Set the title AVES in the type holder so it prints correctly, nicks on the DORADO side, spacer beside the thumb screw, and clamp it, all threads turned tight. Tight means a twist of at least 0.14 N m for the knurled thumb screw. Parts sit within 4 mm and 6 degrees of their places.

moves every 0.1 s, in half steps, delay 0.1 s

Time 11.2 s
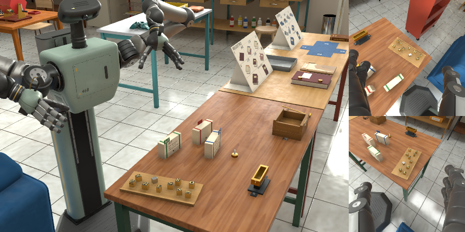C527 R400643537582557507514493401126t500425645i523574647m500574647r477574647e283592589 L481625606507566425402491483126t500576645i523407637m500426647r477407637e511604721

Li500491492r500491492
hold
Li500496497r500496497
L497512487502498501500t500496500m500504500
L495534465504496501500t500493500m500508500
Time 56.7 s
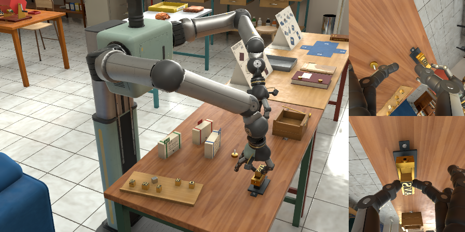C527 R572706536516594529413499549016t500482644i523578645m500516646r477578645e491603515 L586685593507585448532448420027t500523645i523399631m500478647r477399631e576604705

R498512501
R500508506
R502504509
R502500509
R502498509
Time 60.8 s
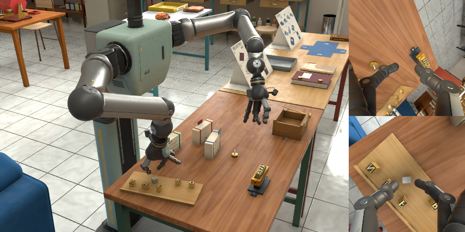C527 R474711549482594528584500555027t500477645i523602629m500522647r477601631e433611490 L586684593507585448532448420027t500523645i523399631m500478647r477399631e576604704

hold
hold
hold
hold
hold
R502500501
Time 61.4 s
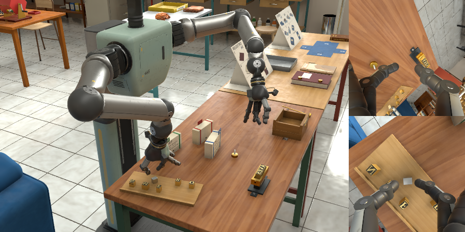C527 R474711550482594528584500555027t500477645i523602629m500522647r477601631e433611490 L586684593507585448532448420027t500523645i523399631m500478647r477399631e576604704

hold
hold
hold
R498520501t500501500m500498500r500502498
R497542503498498499500t500504499i500497502m500493498r500500499
R497544503t500501500i500500499m500499500r500502498
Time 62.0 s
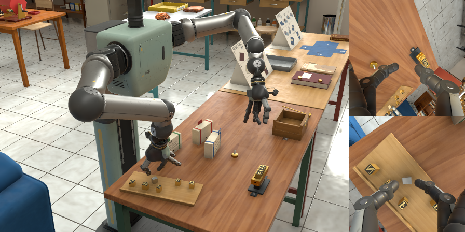C527 R474714550482595527584500555026t500477645i523602629m500521646r477600631e435614490 L586684593507585448532448420027t500523645i523399631m500478647r477399631e576604704

R499532502500500500500i500501499r500504496
R498518501r500504496
Ri500501500
Rr500504496
Rr500504496
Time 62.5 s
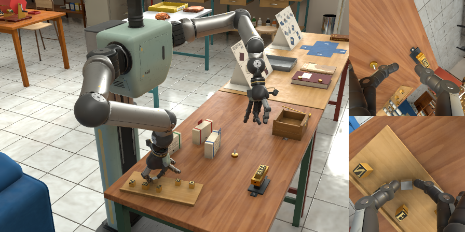C527 R474720550482595527583500555024t500478645i523603629m500520646r477599633e436616491 L586684593507585448532448420027t500523645i523399631m500478647r477399631e576604704

Rt500501500m500499500r500504496
Rm500497500
Rt500505499i500498501m500492498r500502498
Rt500502500i500500499m500499500r500504496
Rt500503500i500500499m500496499r500504497
Rt500506498i500496503m500491497r500502499
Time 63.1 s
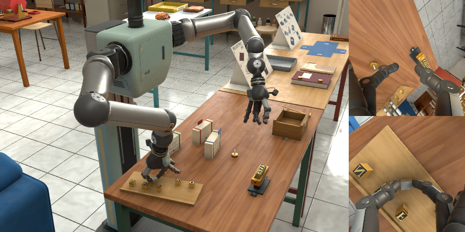C527 R474720550482595527583500555019t500480644i523601630m500517646r477598634e436616491 L586685593507585448532448420027t500523645i523399631m500478647r477399631e576604704

Rt500510497m500485494r500498502
Ri500495504r500493505
R498494501t500510497i500494505m500486495r500492506
R498470501i500493505r500494505
R504444501i500493504r500493504
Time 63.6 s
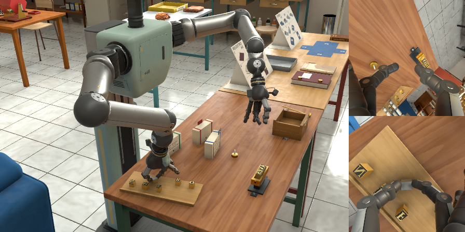C527 R474719550482594527583500555016t500482644i523595635m500515646r477593637e435615491 L586685593507585448532448420027t500523645i523399631m500478647r477399631e576604704

R526432497498508499500i500493504m500485494r500495503
R552436491496518499500i500493504r500498501e520460503
R582456487496528499500
R604478484496534499500
R614486483498536499500i500496503
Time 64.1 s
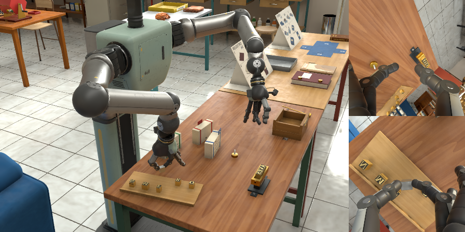C527 R488705547487595527591500541016t500482644i523585641m500515646r477584643e441608491 L586684593507585448532448420027t500523645i523399631m500478647r477399631e576604704

R615486481498538499500
R612486482496538499500i500495503
R610486484497538497500i500494503e565494519
R612486482499538498500e563496519
R615486481501538498500e566500524
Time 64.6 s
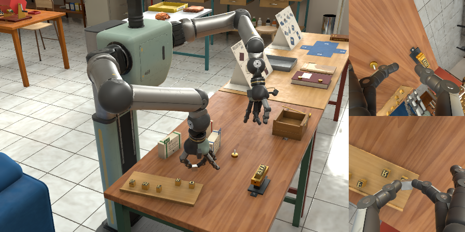C527 R520702542497596528600501507016t500482644i523579644m500515646r477584643e459607495 L586685593507585448532448420027t500523645i523399631m500478647r477399631e576604704

R610488482501538498500e564504525
R612486482501538496500e561504527
R612486482501538496500e563504529
R610486482501538496500e566508538
R608486481503536497500e569508545
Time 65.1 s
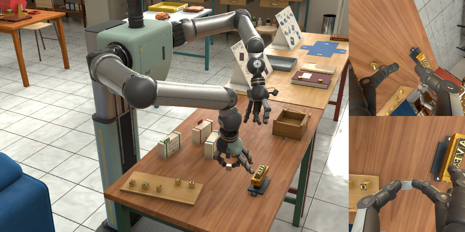C527 R551698537509595529596500471016t500482644i523578645m500515646r477584643e476608503 L586684593507585448532448420027t500523645i523399631m500478647r477399631e576604705

R598494483502534499500
R567512489502524499500
R533530494501512498500
R509524496
hold
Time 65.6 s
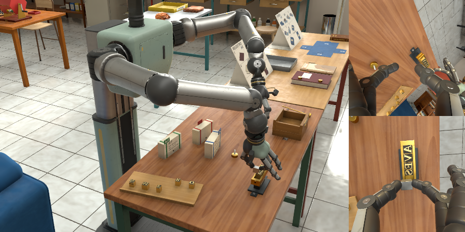C527 R571701534515595528587501451016t500482644i523578645m500515646r477584643e487612511 L587685593507585447532448420027t500523645i523399631m500478647r477399631e576604705

R496500501
hold
hold
hold
R496498499
R494496498
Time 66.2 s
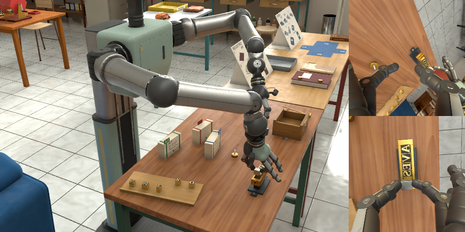C527 R571702534516595528587500451016t500482644i523578645m500515646r477584643e487612511 L586685593507585447532448421027t500523645i523399631m500478647r477399631e576604705

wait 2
R498498501
hold
R499502502
R501510502499502498500
R501514502
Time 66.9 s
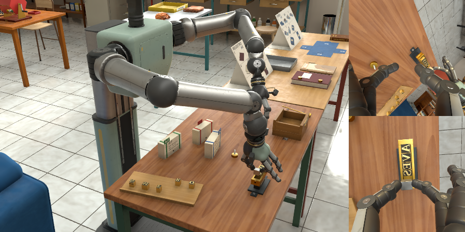C527 R571702534516595528587500451016t500482644i523578645m500515646r477584643e487613511 L586685593507585447532448420027t500523645i523399631m500478647r477399631e576604705

R501512504
R499510504
R498510501
R498508501
R498508501
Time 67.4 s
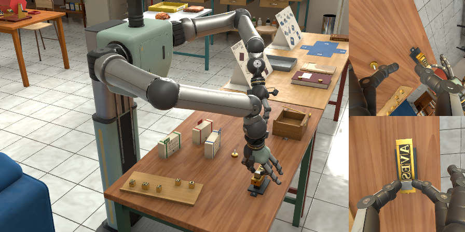C527 R572706535517595527587499451016t500482644i523578645m500515646r477584643e487615511 L586685593507585447532448420027t500523645i523399631m500478647r477399631e576604705

R498510501
R498510501
R498506499
R496502499
hold
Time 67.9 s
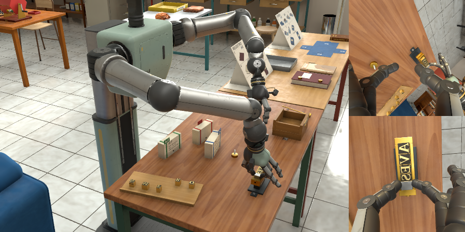C527 R572708535517595527587499451016t500482644i523578645m500515646r477584643e488616512 L586685593507585447532448420027t500523645i523399631m500478647r477399631e576604705

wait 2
Rt500505499m500493498r500503499
Rt500501500m500499500r500501500
Rt500499500m500501500
Rr500498501
Rt500499499m500501500
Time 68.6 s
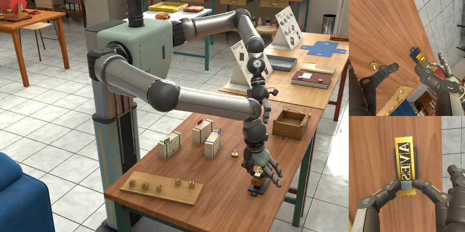C527 R572708535517595527587499451018t500480645i523578645m500516646r477585643e487616511 L586685593507585447532448421027t500523645i523399631m500478647r477399631e576604705

Rt500499499i500502499m500502500r500499501
Rt500497499i500505498m500505500r500502499
R498498501t500497500m500506501r500503499
Rt500498500m500506501r500503498
Ri500504497r500505497
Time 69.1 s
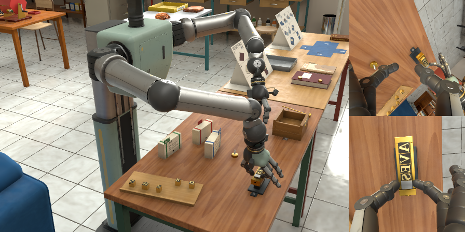C527 R571708535517595527587499451025t500477644i523582644m500520646r477586642e488616511 L586685593507585447532448420027t500523645i523399631m500478647r477399631e576604704

Ri500511493m500501500r500510493 L487510501504504507500t500504500m500497500
R498494499i500513491r500509494 L467530501513512522500t500505500m500496500
R494480492507500496500t500495500i500513491m500504500r500512491 L446552500523522539500
R485460479520500489500i500510493r500508494 L432570498530530551500
R471466455541500478500i500508494r500507494 L424578496534534559500e521524373
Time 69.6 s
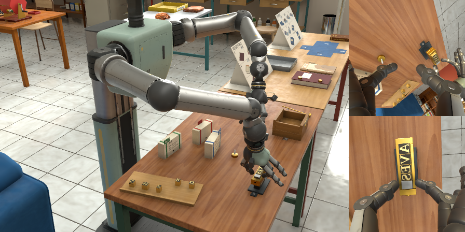C527 R571706534519593531587499451031t500475644i523595634m500524646r477596635e483616508 L578693594483589459531465412035t500527645i523399631m500474647r477399631e580606692

R456494430566500464500i500505496r500505496e398556440 L420582497534534559500e511534356
R449516418575500458500 L435570497527526546500
R451520421573500459500r500502498 L457554499517516529500
R459520435566500464500i500501499 L479540503508508517500
R469520452551500470500r500502498 L490526508504504507500
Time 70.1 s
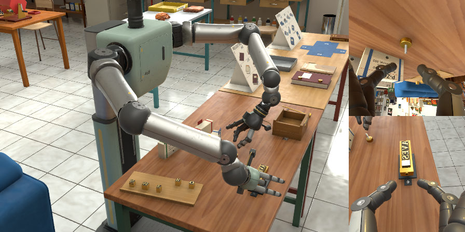C527 R561705516542551575587500451036t500472644i523602630m500526646r477601631e466634501 L561712593441580489517498401036t500528645i523399631m500474647r477399631e580615666

R478524467539502477500e546578552
R481522476529500483500e548578560
R484516490517498490500e535556549
R491504502r500503497e518526526
Re510510511
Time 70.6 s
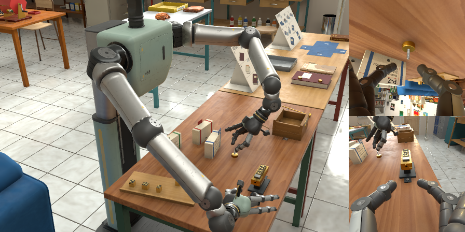C527 R557710509548521585587500451036t500472644i523603629m500526646r477601631e474648510 L561714594439579490516500401036t500528645i523399631m500474647r477399631e580616664

hold
hold
hold
hold
R496496507
R495494509
